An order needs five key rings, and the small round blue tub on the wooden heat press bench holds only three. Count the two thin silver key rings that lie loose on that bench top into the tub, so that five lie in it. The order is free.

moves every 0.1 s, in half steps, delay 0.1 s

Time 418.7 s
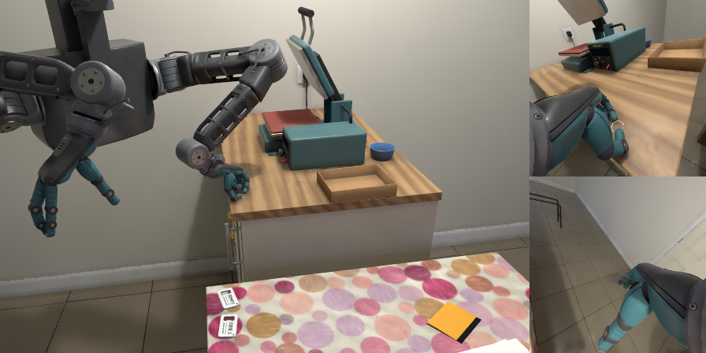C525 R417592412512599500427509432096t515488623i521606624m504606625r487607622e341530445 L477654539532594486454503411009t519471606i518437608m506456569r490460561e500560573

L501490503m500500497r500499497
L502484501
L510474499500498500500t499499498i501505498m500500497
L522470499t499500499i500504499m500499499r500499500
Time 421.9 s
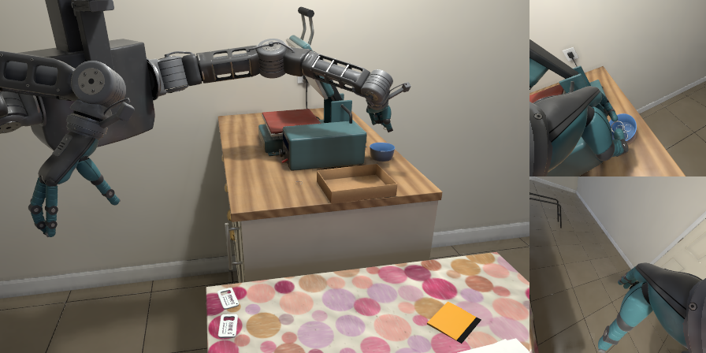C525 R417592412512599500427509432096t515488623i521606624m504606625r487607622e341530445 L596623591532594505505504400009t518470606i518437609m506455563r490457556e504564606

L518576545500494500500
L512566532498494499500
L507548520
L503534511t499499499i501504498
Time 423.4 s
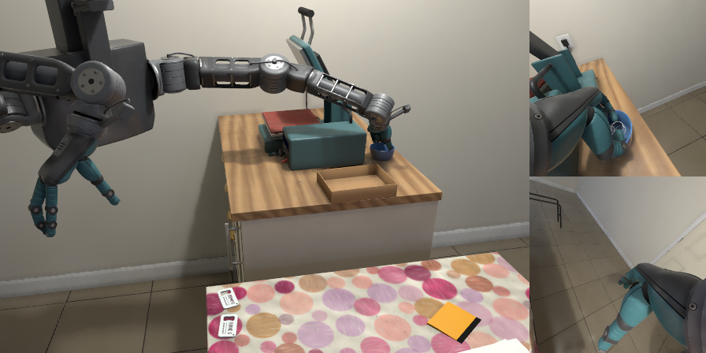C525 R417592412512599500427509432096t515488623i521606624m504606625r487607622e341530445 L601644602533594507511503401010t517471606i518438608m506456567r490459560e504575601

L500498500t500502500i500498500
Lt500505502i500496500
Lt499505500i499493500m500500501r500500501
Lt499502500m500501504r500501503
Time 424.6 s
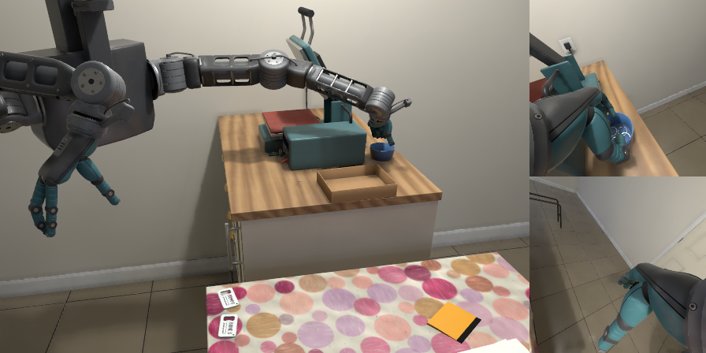C525 R417592412512599500427509432096t515488623i521606624m504606625r487607622e341530445 L600636599533594507511503401022t517479606i517428607m506456574r490459565e504572602

L477426432500504500500
L468430424501504498500
L459440419501504498500
L448456417500504500500
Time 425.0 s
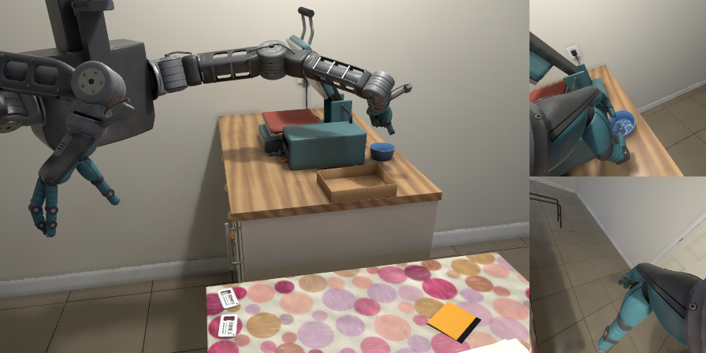C525 R417592412512599500427509432096t515488623i521606624m504606625r487607622e341530445 L596623587534594506508503400022t517479606i517428607m506456574r490459565e504565603

L437472418500504500500
L425490422500504500500e498480503
L417504427500504500500e497482505
L412518436500504500500
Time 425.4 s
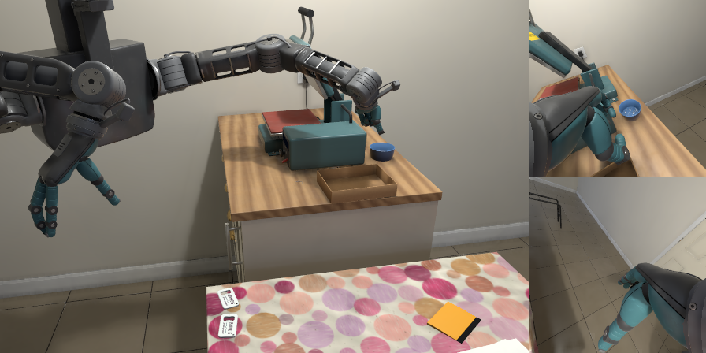C525 R417592412512599500427509432096t515488623i521606624m504606625r487607622e341530445 L584617570535594505505504400022t517479606i517428607m506456574r490459565e503560604

L410530444500504500500
L407540454501504503500
L405544462501504503500
L404548470500504500500
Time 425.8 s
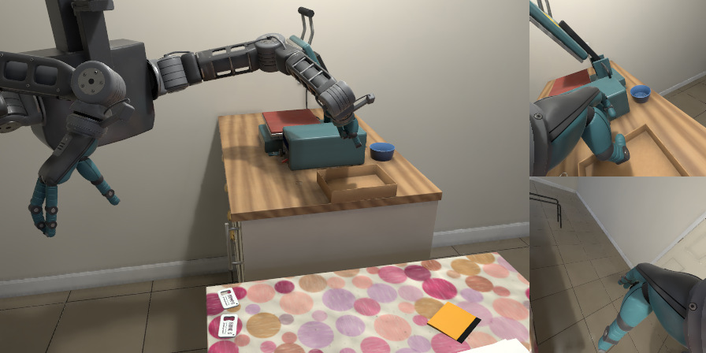C525 R417592412512599500427509432096t515488623i521606624m504606625r487607622e341530445 L565622558536593504502504400022t517479606i517428607m506456574r490459565e503559605

L404550475500504500500
L402550483500504500500
L401548487
L400544494500502500500
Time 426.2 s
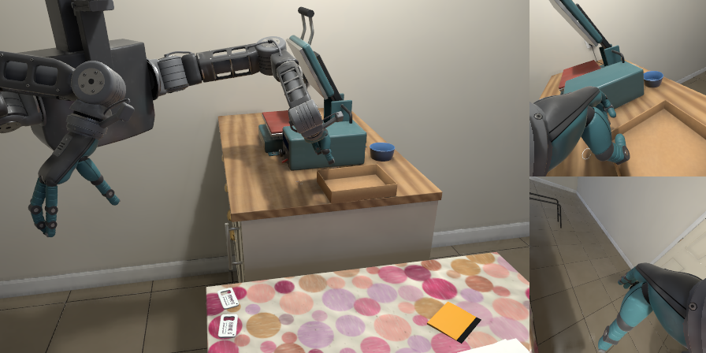C525 R417592412512599500427509432096t515488623i521606624m504606625r487607622e341530445 L543632553537593503499504400022t517479606i517428607m506456574r490459566e503562607

L400540498500504500500e501510498
L407534505e501508503
L421528510e500506500
L443520511501502503500
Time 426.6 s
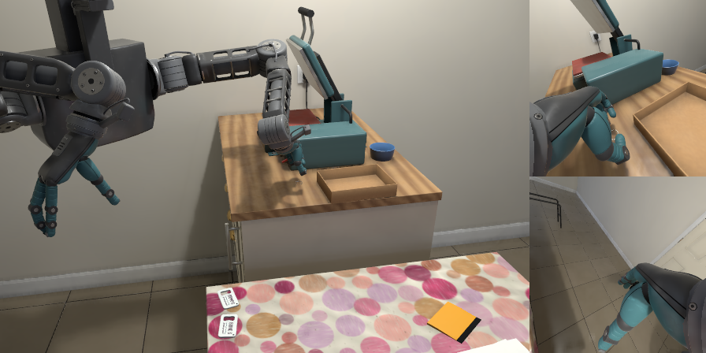C525 R417592412512599500427509432096t515488623i521606624m504606625r487607622e341530445 L523640553537593502497504400022t517479606i517428607m506456574r490459566e504564607

L464514507
L482508503
hold
hold
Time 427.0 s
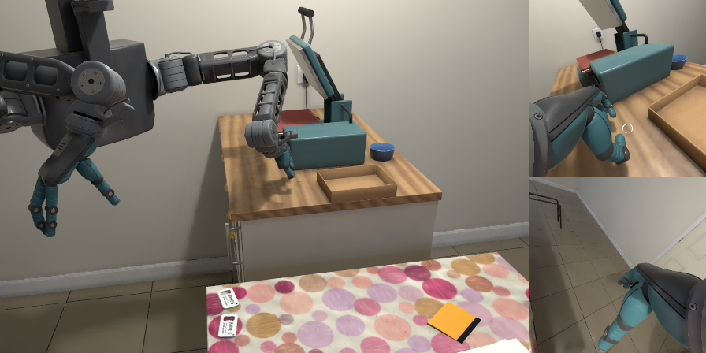C525 R417592412512599500427509432096t515488623i521606624m504606625r487607622e341530445 L516643554537593502496504400022t517479606i517428607m506456574r490459565e504565608

hold
L504504505t500498500i500501500
L509510508t500496499i500504499m500500498r500500498
L515518513t500499500i500501500m499500500r500500501
L517524514t500497499i500503499m500500499r500500499
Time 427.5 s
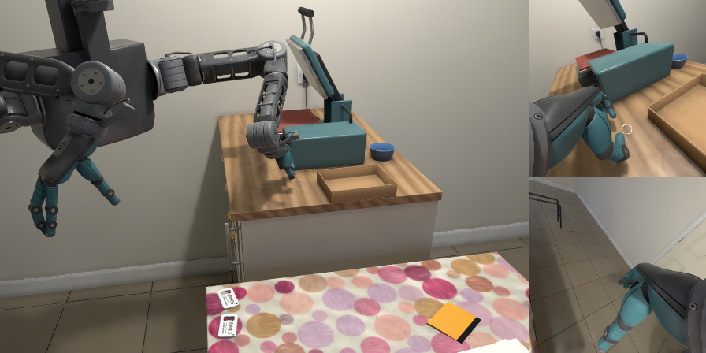C525 R417592412512599500427509432096t515488623i521606624m504606625r487607622e341530445 L517644555536593502496504400018t517476606i517430607m506456573r490459565e504566608

L519530515t500501501i500499501m500500501r500500501
L516534512
L509532508m500500501
L503530502
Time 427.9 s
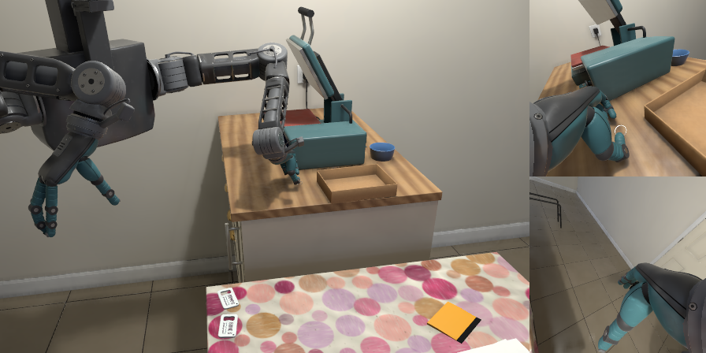C525 R417592412512599500427509432096t515488623i521606624m504606625r487607622e341530445 L521650558536593502496504400019t517477607i517430608m506456574r490459565e503568610

L502522501
L500516500
L500508500
hold
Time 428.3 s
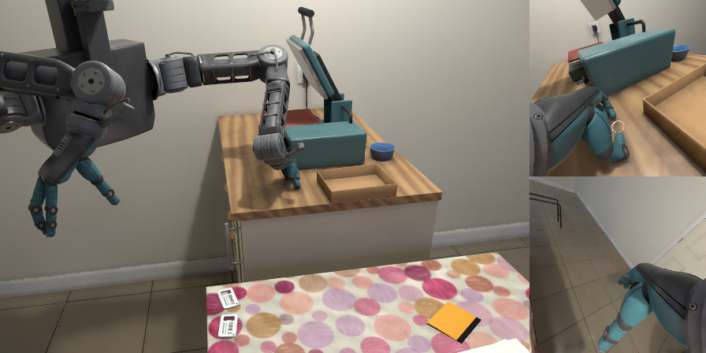C525 R417592412512599500427509432096t515488623i521606624m504606625r487607622e341530445 L521654558536593502496504400019t517476606i517429608m506456574r490459566e504569609

hold
L501504503t500496501i500505500
hold
Li500505500
L501504503i501505500
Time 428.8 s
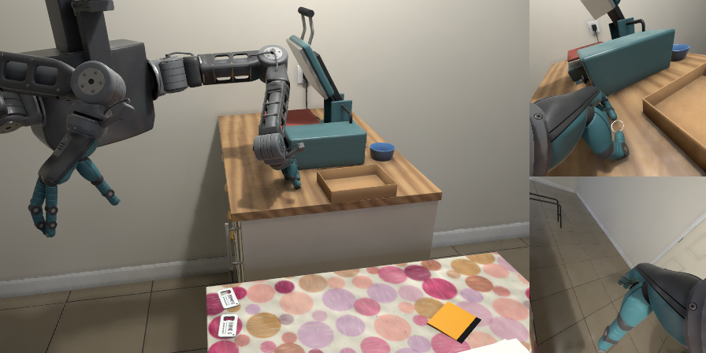C525 R417592412512599500427509432096t515488623i521606624m504606625r487607622e341530445 L521654558536593501496503400014t517474606i517433608m506456574r490459566e504569609

Lt500498501i501505500
Lt500497501i501505500
Lt500497501i500505500
Lt500501500i500501499
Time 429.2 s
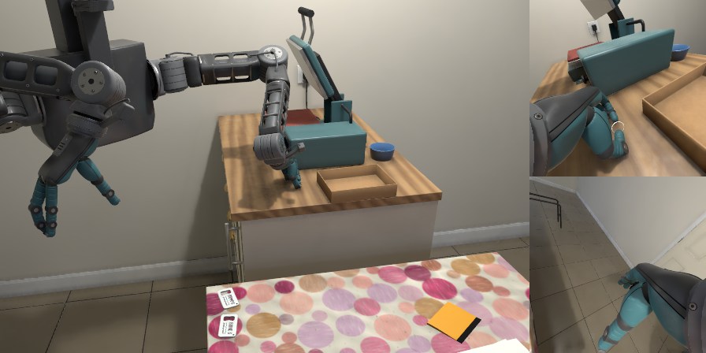C525 R417592412512599500427509432096t515488623i521606624m504606625r487607622e341530445 L521654558536593502496503400010t518472606i518438608m506456574r490459566e504569609

Lt500498499i501503498m500500499r500500499
Lt500496498i501505497m500500497r500500497
hold
Lt499496499m500500497r500500497
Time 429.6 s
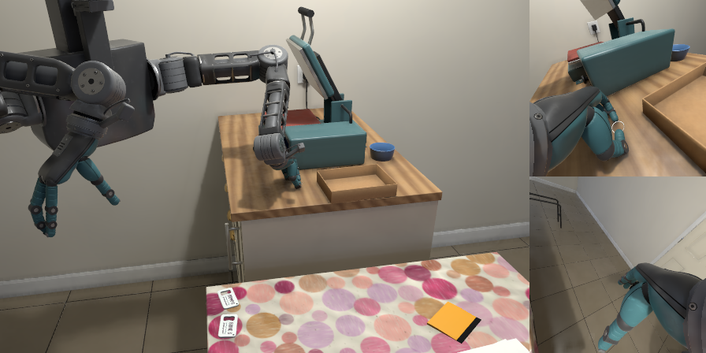C525 R417592412512599500427509432096t515488623i521606624m504606625r487607622e341530445 L521654558536593502496503400009t518471606i518438608m506456573r490459564e504569609

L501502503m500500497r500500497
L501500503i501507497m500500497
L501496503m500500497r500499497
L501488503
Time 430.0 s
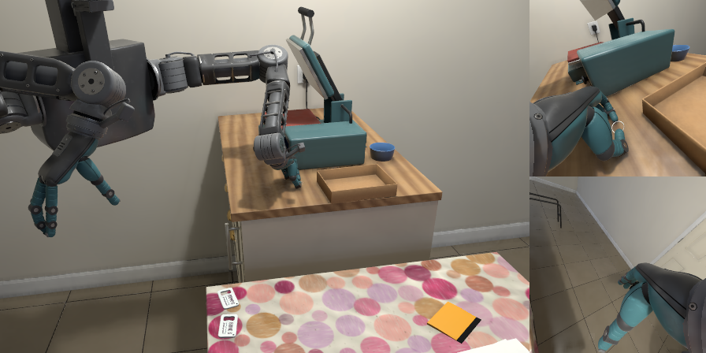C525 R417592412512599500427509432096t515488623i521606624m504606625r487607622e341530445 L521654558536593502496504400009t518471607i518438609m506456568r490459560e504569609

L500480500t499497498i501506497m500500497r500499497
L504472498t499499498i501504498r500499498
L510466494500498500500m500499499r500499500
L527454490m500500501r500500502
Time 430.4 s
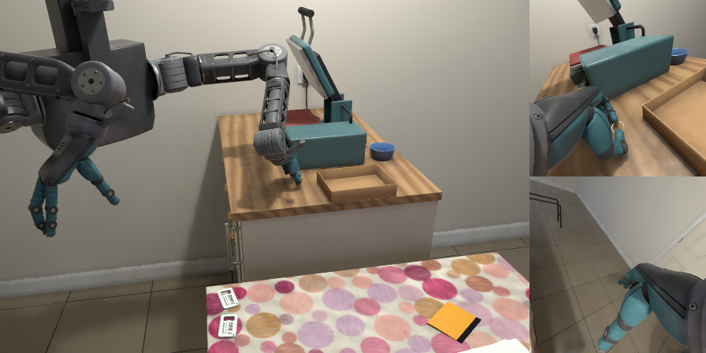C525 R417592412512599500427509432096t515488623i521606624m504606625r487607622e341530445 L522650558536593502496504400009t518471607i518438608m506456565r490458557e503568610

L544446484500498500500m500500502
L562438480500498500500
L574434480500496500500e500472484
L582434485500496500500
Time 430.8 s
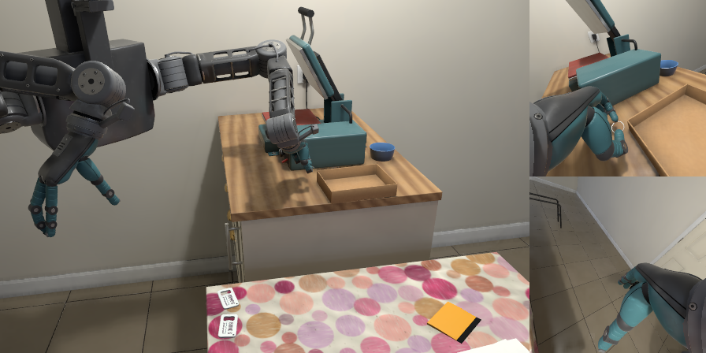C525 R417592412512599500427509432096t515488623i521606624m504606625r487607622e341530445 L532638555536593503498504400009t518471606i518438608m506456567r490458559e503565610

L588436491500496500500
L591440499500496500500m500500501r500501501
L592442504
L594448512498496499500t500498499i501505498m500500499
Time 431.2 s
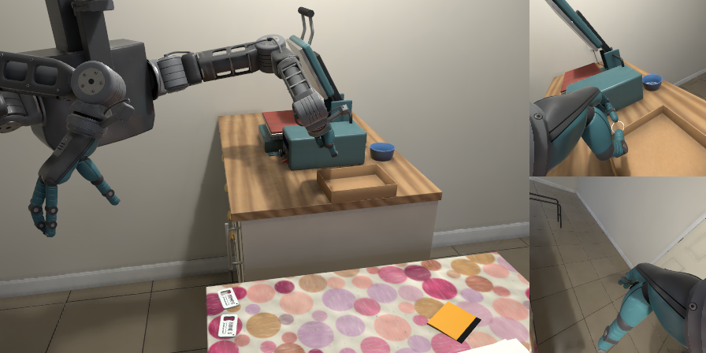C525 R417592412512599500427509432096t515488623i521606624m504606625r487607622e341530445 L550625553535594504501504400009t518471606i518438608m506456568r490459560e503560607

L595452522498496499500t500497499r500499499
L596458534500496500500t500497498i501506497m500500498r500499498
L594466545500496500500t500496498m500499498r500499498
L590478556501496498500m500499498r500499498
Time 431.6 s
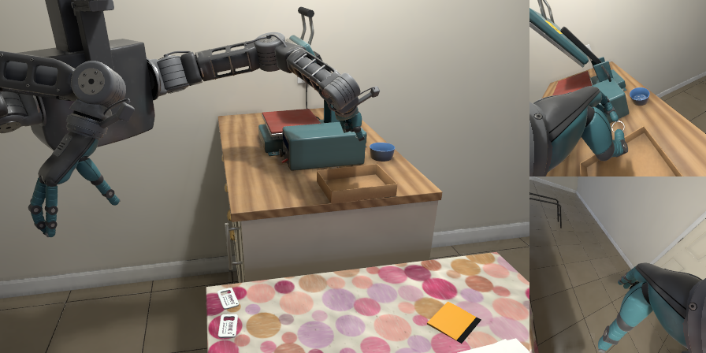C525 R417592412512599500427509432096t515488623i521606624m504606625r487607622e341530445 L569616558534594505504503400009t518471607i518438608m506456566r490458559e503558604

L585488565501496498500m500499498r500499498
L578504572500496500500m500500498
L572516580500496500500
L561532586501496498500
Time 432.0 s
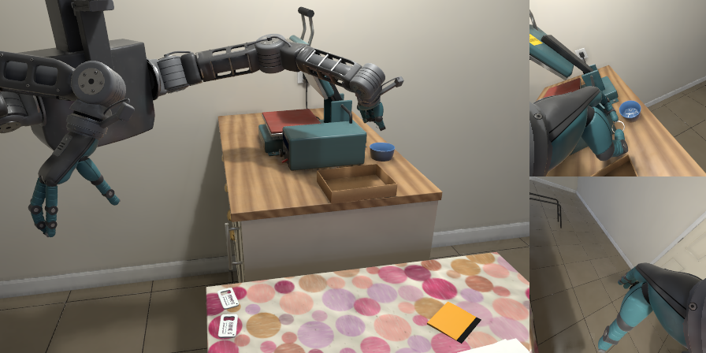C525 R417592412512599500427509432096t515488623i521606624m504606625r487607622e341530445 L584614570534594506507503400009t518471607i518438608m506455564r490457557e503559602

L552542587499496497500
L541556586498496499500
L532562581500496500500
L525568574500496500500
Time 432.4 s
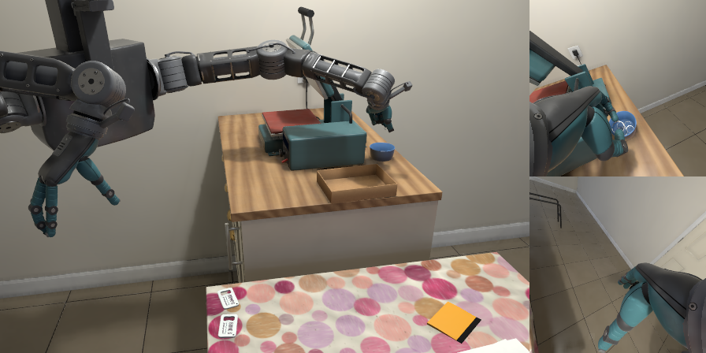C525 R417592412512599500427509432096t515488623i521606624m504606625r487607622e341530445 L596624589533594506510503401009t518471607i518438608m506455563r490457556e504564603

L518570565500496500500
L511566553t499497497
L506558538
L501544522i500505498
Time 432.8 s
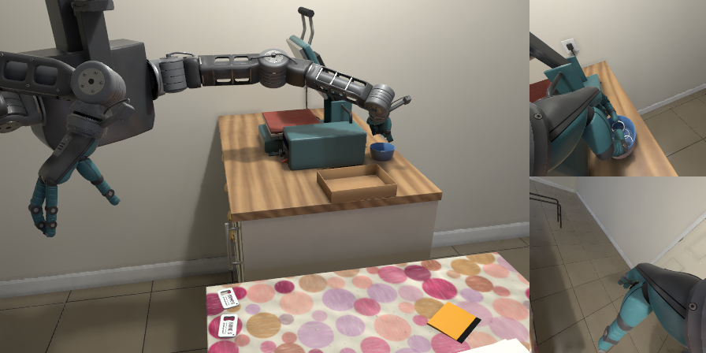C525 R417592412512599500427509432096t515488623i521606624m504606625r487607622e341530445 L600636601533594507512503401009t518471607i518438608m506455563r490457556e504572604

L500530512t499499498i500504498m500500501r500501501
L500516504m500500503r500501502
L502506501500498500500m500501504r500501503
L500500500
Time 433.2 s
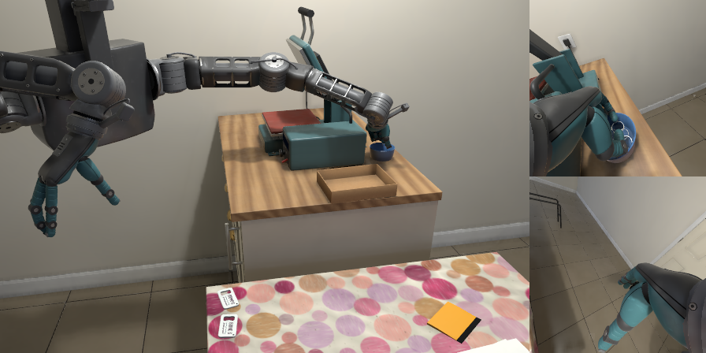C525 R417592412512599500427509432096t515488623i521606624m504606625r487607622e341530445 L600643605533594507512503401009t517471606i518438609m506455564r490458557e504575604

hold
hold
L500498500i501503499m500500501
Lt500499500i500501500m500500501
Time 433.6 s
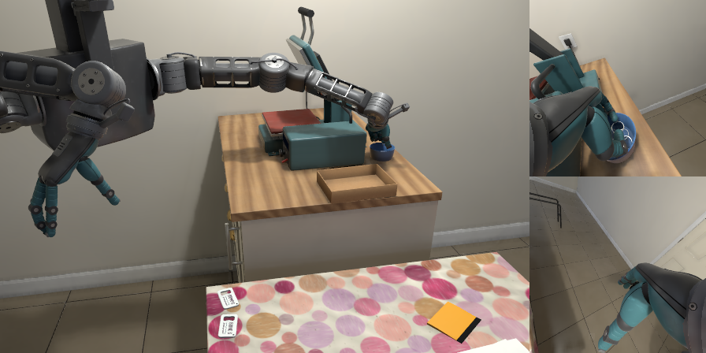C525 R417592412512599500427509432096t515488623i521606624m504606625r487607622e341530445 L600643605533594508513503401009t517471606i518438608m506456567r490458559e504575604

Lt500501500i500499500m500500499
Lt499504500i499497500m500500499
Lt499506500i499494500
Lt500503500i499494499m500500503r500501503
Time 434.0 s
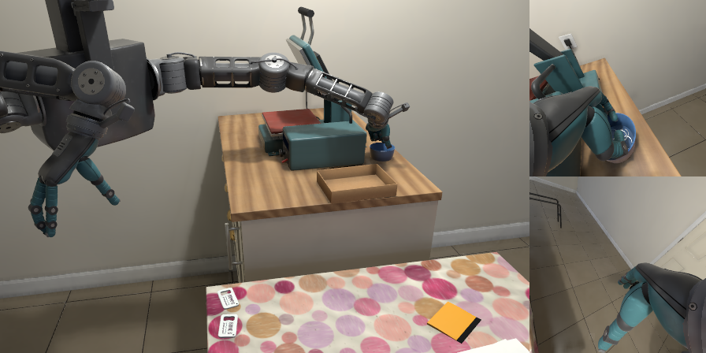C525 R417592412512599500427509432096t515488623i521606624m504606625r487607622e341530445 L600643605533594508513503401013t517473606i517436609m506456567r490458559e504575604

Lm500500505r500501505
Lm500500506r500501505
L500498500t500503500i500497500
L500486500
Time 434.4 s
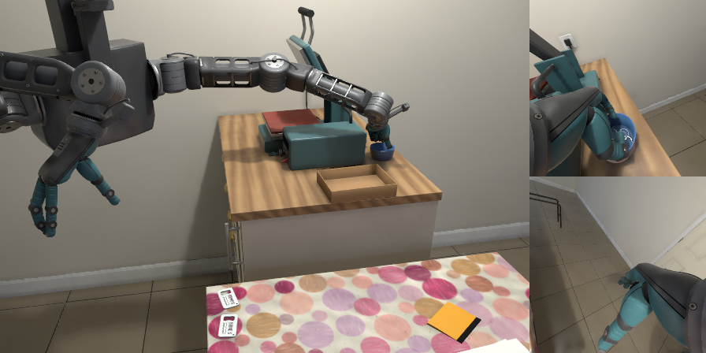C525 R417592412512599500427509432096t515488623i521606624m504606625r487607622e341530445 L600643605533594508513503401017t517475606i517431608m506456572r490459564e504575604

L499468497m500500501r500500501e500476509
L498448492m500500501
L495430485t499504500i499494499
L490416473t498511509i498485513
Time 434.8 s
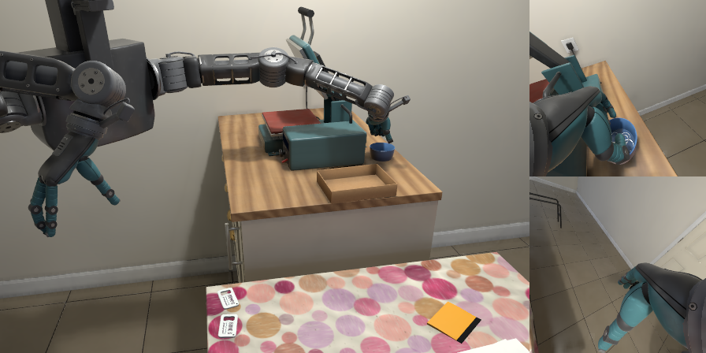C525 R417592412512599500427509432096t515488623i521606624m504606625r487607622e341530445 L600637604533594507513503401021t517479606i517428608m506456574r490459566e504571605

L486410464t498514515i498484516
L485416462t499513514
L488426465
L490446473t500503503
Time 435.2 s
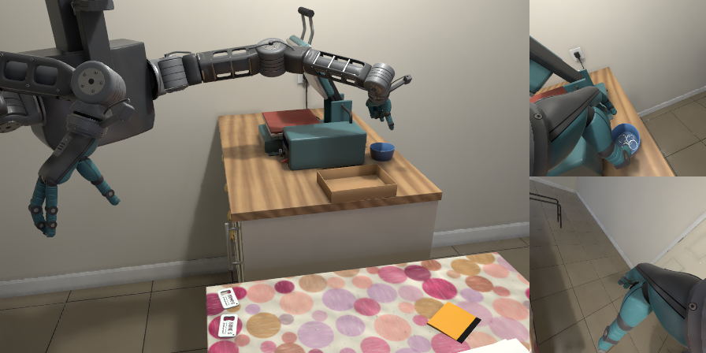C525 R417592412512599500427509432096t515488623i521606624m504606625r487607622e341530445 L597618596533594507513503401046t515494622i515410623m506456574r490459566e503563608

L493462480
L496480491
hold
hold
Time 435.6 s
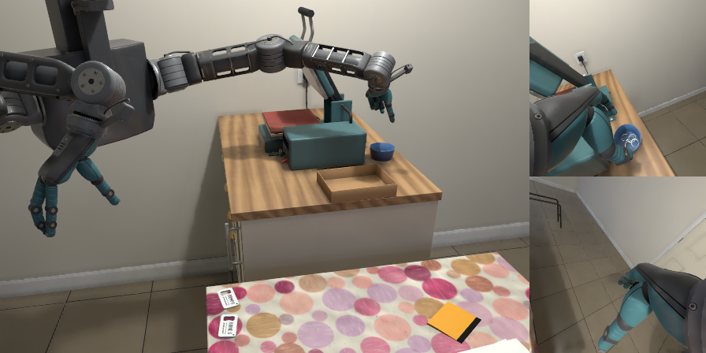C525 R417592412512599500427509432096t515488623i521606624m504606625r487607622e341530445 L596611593533594507513503401047t515496623i515411624m506456574r490459566e503560607

hold
hold
hold
hold
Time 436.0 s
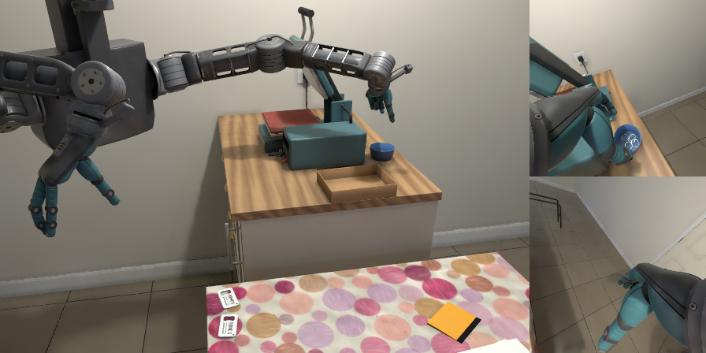C525 R417592412512599500427509432096t515488623i521606624m504606625r487607622e341530445 L596611593533594507513503401047t515496623i515411624m506456574r490459566e503560607

hold
hold
hold
hold
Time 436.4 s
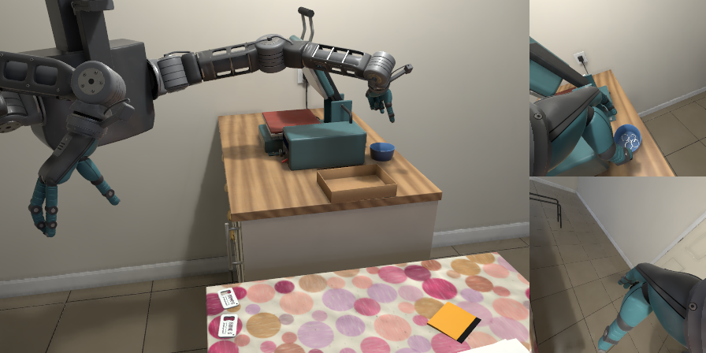C525 R417592412512599500427509432096t515488623i521606624m504606625r487607622e341530445 L596611593533594507513503401047t515496623i515411624m506456574r490459566e503560607

done
